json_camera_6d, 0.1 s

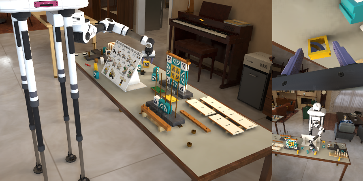R 94 -247 2469, -8 62 78, -99 3 -12, 68. Base. Camera 883, 2 -90 -43
{"arm": {"position": [0.094, -0.247, 2.469], "rotation": [0.102, 0.786, -0.610, -0.992, 0.032, -0.124], "gripper": 0.068}, "base": [0.000, 0.000, 0.000]}

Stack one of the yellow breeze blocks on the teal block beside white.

{"arm": {"position": [0.093, -0.241, 2.479], "rotation": [0.102, 0.786, -0.610, -0.992, 0.034, -0.123], "gripper": 0.068}, "base": [0.000, 0.000, 0.000]}
